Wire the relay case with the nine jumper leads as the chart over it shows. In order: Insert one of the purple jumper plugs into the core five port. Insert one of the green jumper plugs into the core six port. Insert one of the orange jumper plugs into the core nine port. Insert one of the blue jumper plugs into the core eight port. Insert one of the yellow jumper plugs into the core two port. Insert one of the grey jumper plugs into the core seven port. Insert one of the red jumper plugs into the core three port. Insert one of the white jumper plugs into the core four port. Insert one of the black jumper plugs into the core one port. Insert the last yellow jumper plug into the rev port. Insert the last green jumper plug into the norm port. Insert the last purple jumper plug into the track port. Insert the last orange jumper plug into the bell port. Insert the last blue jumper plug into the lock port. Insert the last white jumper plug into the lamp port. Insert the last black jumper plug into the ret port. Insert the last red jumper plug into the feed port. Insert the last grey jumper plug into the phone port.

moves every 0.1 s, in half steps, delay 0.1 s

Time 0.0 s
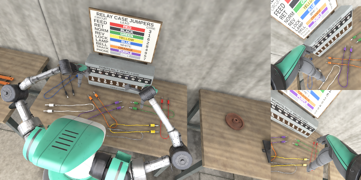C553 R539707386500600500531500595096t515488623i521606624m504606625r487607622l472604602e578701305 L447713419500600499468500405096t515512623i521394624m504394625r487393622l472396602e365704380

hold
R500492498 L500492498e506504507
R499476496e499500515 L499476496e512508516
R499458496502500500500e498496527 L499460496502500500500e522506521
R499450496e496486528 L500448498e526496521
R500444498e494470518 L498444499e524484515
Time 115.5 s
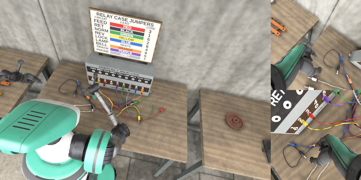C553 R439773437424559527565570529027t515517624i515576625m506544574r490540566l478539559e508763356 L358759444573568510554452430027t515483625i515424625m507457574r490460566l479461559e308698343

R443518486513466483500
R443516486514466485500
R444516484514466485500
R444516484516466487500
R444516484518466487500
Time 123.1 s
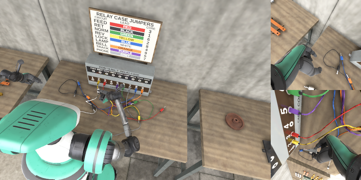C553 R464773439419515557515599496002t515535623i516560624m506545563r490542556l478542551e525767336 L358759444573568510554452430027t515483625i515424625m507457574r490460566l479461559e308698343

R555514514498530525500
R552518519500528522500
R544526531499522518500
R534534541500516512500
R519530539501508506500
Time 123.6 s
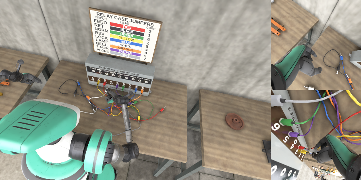C553 R479777445434501575493600493002t515535623i516560624m506545563r490542556l478542551e524771329 L358759444573568510554452430027t515483625i515424625m507457574r490460566l479461559e308698343

R509520527
R502510512
R501502504
hold
hold
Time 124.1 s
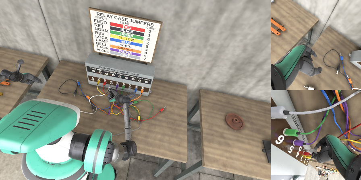C553 R481782451436499577490599494002t515535623i516560624m506545563r490542556l478542551e521771332 L358759444573568510554452430027t515483625i515424625m507457574r490460566l479461559e308698343

hold
R503502504504498499500
R506504509508498499500
R507504517508498499500
R506500521506498499500
R504500524
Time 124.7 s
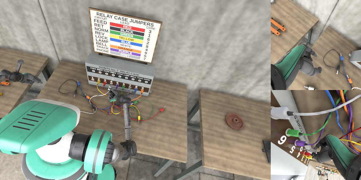C553 R482783453435496576491600498002t515535623i516560624m506545563r490542556l478542551e521771333 L358759444573568510554452430027t515483625i515424625m507457574r490460566l479461559e308698343

R505500526
R505498526
R504498522
R503498516
hold
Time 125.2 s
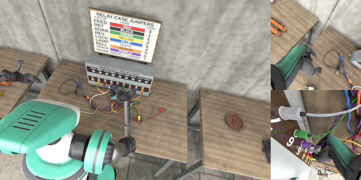C553 R483783458435496576491600498002t514535623i516560624m506545563r490542556l478542551e519770338 L358759444573568510554452430027t515483625i515424625m507457574r490460566l479461559e308698343

hold
hold
hold
R501498508i503484494r500501500
Rt503511496i502489496m500500502r500500502l500499501
R501498506t502501499i500498499m500497505r500498506l501498505
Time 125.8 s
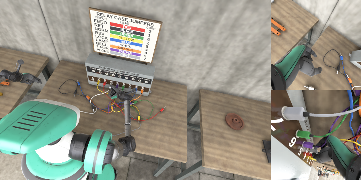C553 R483783460435496576492600498002t513535623i516560624m506545563r490543556l478542551e519769339 L358759444573568510554452430027t515483625i515424625m507457574r490460566l479461559e308698343

R500498498t502494501i500505501m500499509r500498505l500499506
R501496473t502493501i499505501r500498507l501498507
R501494451t501493501i499505501m500501505
R503486459t500497501r500500504
R503476483i500501500m500500502
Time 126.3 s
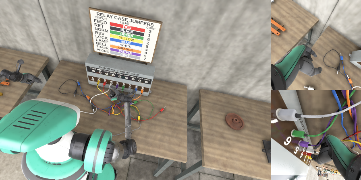C553 R484782454435496576492600498011t515528624i515566625m506544572r490540565l479539559e521771335 L358760444573568510554452430027t515483625i515424625m507457574r490460566l479461559e308698343

R503480506i500499500m500500502
R503490516
R502496522
R505494526
R508490533
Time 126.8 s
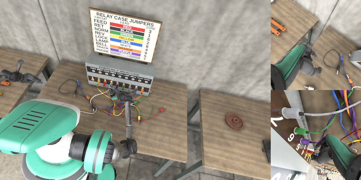C553 R484779455434496575492600498012t515528625i515566625m506543574r490540566l479539559e521770335 L358759444573568510554452430027t515483625i515424625m507457574r490460566l479461559e308698343

R509490539
R507492539i501496500
Ri501494499
hold
Ri501494499
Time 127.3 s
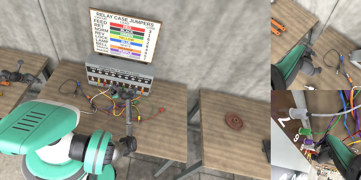C553 R485778458434497575492600496013t515528625i514568626m506544574r490540566l479539559e521768339 L358759444573568510554452430027t515483625i515424625m507457574r490460566l479461559e308698343

R503496516t500497499i501497499 L503502504500502500500
R506502497502502500500t500492499i501503499 L515502503502512502500
R510504474500500500500t500490500i502507500e519504470 L531502503505522503500
R518484452498500500500i501508500 L546502498507532505500
R528454440500498500500 L555504490507538505500
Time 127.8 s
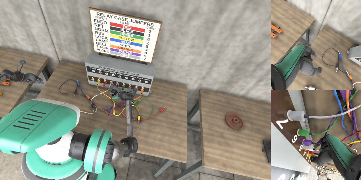C553 R487778453434498575492600495025t515519624i516574625m506544574r490540566l479539559e524769335 L363760444572569502545456422027t515483625i515424625m507457574r490460566l479461559e308701344

R534432441501494492500t500498500i499502500 L559504488509540505500
R535434447499488482500 L561508489511540502500
R539456458499480474500 L563514489511540502500
R545482466499476470500 L567518488511540502500
R547498467500476467500 L569518488511540502500
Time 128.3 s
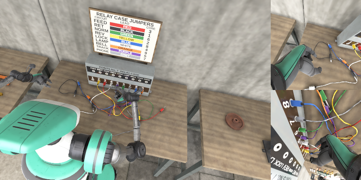C553 R495766441427508568506600495027t515517624i515576625m506544574r490540566l479539559e533764329 L377762440568571485518463409027t515483625i515424625m507457574r490460566l479461559e309709349

R547500465502476467500 L572520485510538500500
R546500463504476467500 L572522481510538498500
R547498465504476467500 L574524481510540498500
R547498465506476466500 L574526483510540498500
R551496467506476466500 L574526483510540498500
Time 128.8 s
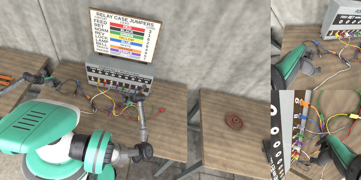C553 R507767432420529553535594502027t515517624i515576625m506544574r490540566l479539559e543757325 L396768435560573469485472405027t515483625i515424625m507457574r490460566l479461559e313724356

R555494466508476466500 L574526481509540496500
R558492463508478466500 L576526480509540496500
R562488462510478468500 L576526480509538496500
R567486464512478467500 L574524483509538494500
R573484463514478467500 L574524483509538494500
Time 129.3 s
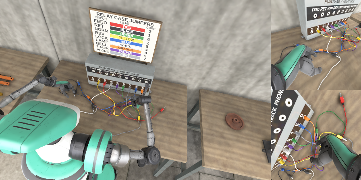C553 R522766422422548540559579519027t515517624i515576625m506544574r490540566l479539559e550748317 L415775430549575456452480414027t515483625i515424625m507457574r490460566l479461559e323739366

R576482462514480467500 L574522481509540494500
R580478461515480469500 L572522481509540492500
R585474463517482471500 L570518483506540491500
R577476466515484473500 L567516486507538493500
R564480472512486477500 L565512486507538493500
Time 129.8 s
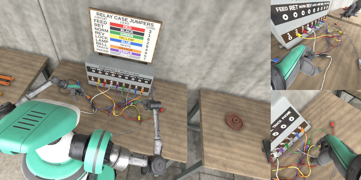C553 R543761412432564536573556540027t515517624i515576625m506544574r490540566l479539559e555739303 L433780425536576446424490436027t515483625i515424625m507457574r490460566l479461559e337749374

R538490483508492486500 L561508489506538491500
L557506490504538491500
R500500500 L548518494504534491500
L538532495503528493500
L522536496501516496500e532504510
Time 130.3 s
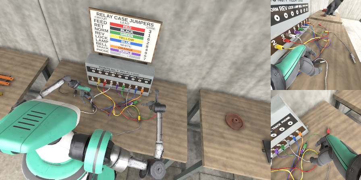C553 R549760410435567535575548546027t515517624i515576625m506544574r490540566l479539559e554740299 L447784422523577440407499463027t515483625i515424625m507457574r490460566l479461559e354753383

L510526498
L500516500
hold
L498500500500500500500
L500500500
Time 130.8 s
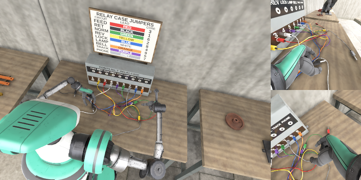C553 R549760409435567535575548546027t515517624i515576625m506544574r490540566l479539559e554740299 L448789422521576439405500467027t515483625i515424625m507457574r490460566l479461559e359754384

hold
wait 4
L511518504t501494500i500505500
L521538506500502500500t501488500i500511500
L521546506t500488500i500512500
L511540504t500488500i501512500
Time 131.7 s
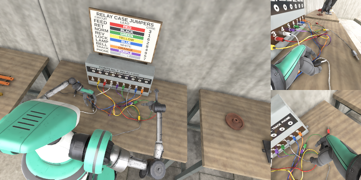C553 R549760409435567535575548546027t515517624i515576625m506544574r490540566l479539559e554740299 L450793422521576439405500468020t515478625i515429625m507457574r490460566l479461559e362755384

L502524502t500498499i500503499
L498510498502500500500t501491497i501509497m500500499r500500499l500500499
Lt501484495i502515495m500500497r500500497l501500497
Lt502480494i503518494
Lm500500497r500500497
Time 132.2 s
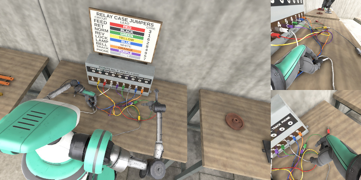C553 R549760409435567535575548546027t515517624i515576625m506544574r490540566l479539559e554740299 L452799423520577439405500469003t516467623i516441624m507456573r490460565l479461558e364756384

Lm500500497r500500497l501500498
Li502517494m500500497l500500498
L500498500m500500497r500500497l500500498
Lt502482493m500500497r500500497l500500498
Lt501481493i503518493m500500497l500499498
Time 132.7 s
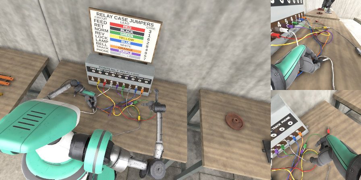C553 R549760410435567535575548546027t515517624i515576625m506544574r490540566l479539559e554740299 L452799423520577439405500469002t516466624i516441625m507456568r490460560l479461555e364756384

Lm500500497r500499497l500499498
L500500500
L500496500t502481493m500499498l500499498
L500470500500498500500r499499499
L498446500498494502500
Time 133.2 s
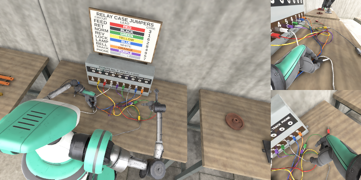C553 R549760410435567535575548546027t515517624i515576625m506544574r490540566l479539559e554740299 L452799423520577439405500469002t515466624i516441625m507456564r490459557l479459552e364756384

L496444503497484507500
L494460503494472511500m500500499r500498499l500499500
L492476503492464514500
L492486503490462514500
L494490503490464512500
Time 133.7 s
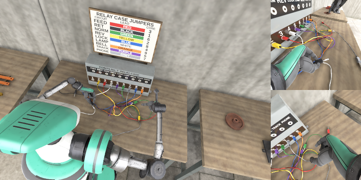C553 R549760410435567535575548546027t515517624i515576625m506544574r490540566l479539559e554740299 L451788424526576440412492453002t515465624i516441625m507455563r490457556l478458551e357754383

L494490503488464512500e471488495
L492490503488464512500
L493490505488462510500
L492490503487462508500
L492490503487464508500
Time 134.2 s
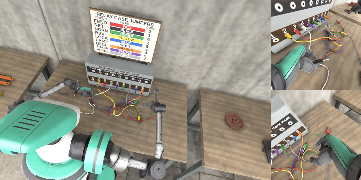C553 R549760410435567535575548546027t515517624i515576625m506544574r490540566l479539559e554740299 L450785425537573443433478429002t515465624i516441625m507455563r490457556l478458551e350751382

L492490503485464509500
L492490503485464509500
L492490503485462507500
L492490503485462505500
L492490501484464503500
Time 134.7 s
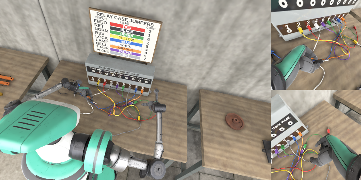C553 R549760410435567535575548546027t515517624i515576625m506544574r490540566l479539559e554740299 L448783426550569448461464415002t514465624i516441625m507455563r490457556l478458551e346750380

L492490501484464503500
L492490503484462503500
L492490503484462501500
L492490501484464499500
L492492501484464499500
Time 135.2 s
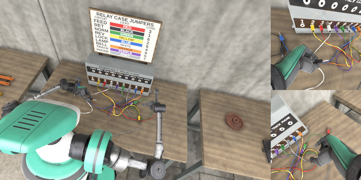C553 R549760410435567535575548546027t515517624i515576625m506544574r490540566l479539559e554740299 L447780427564564457490451413002t513465624i516441625m507455563r490457556l478458551e343750378

L492492501484464499500
L491492504483462497500
L491492506483464497500e493498495
L491494508483464495500e495498497
L492494510483464495500
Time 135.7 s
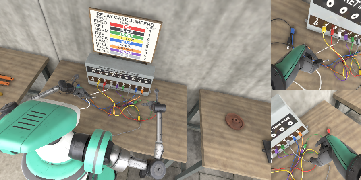C553 R549760410435567535575548546027t515517624i515576625m506544574r490540566l479539559e554740299 L446778428577557471516439422002t513465624i516441625m507455563r490457556l478458551e342751377

L492496510483464495500
L492496514484464493500
L493498518484464493500
L491500520482464493500
L492500522482464491500
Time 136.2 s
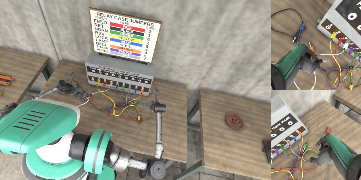C553 R549760410435567535575548546027t515517624i515576625m506544574r490540566l479539559e554740299 L444777432586549489534427441002t513465624i516441625m507455563r490457556l478458551e342752376

L492502522484464489500
L492502522486466488500
L492502524486466488500
L492502524486464488500
L492502524488464488500
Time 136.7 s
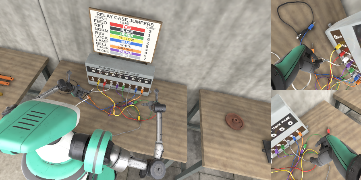C553 R549760410435567535575548546027t515517624i515576625m506544574r490540566l479539559e554740299 L442777439591541510542416464002t513465624i516441625m507455563r490457556l478458551e344755374

L492502522487464486500
L492504522489464484500e505510493
L494502521489464484500
L496506523491466485500
L497508529493468485500e524528488
